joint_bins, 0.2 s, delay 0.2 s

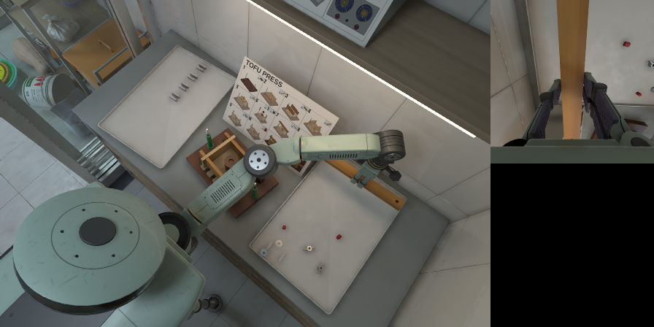R joints 6 110 92 47 74 102 34, 792 -334 179, 1 -1 -100, -100 -2 -1, 35. Torso joints 615. Base. Camera 234 -267 1212, 31 24 -92, 63 -77 1

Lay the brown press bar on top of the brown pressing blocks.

97 135 111 180 114 126 106 57 128 128 128 128
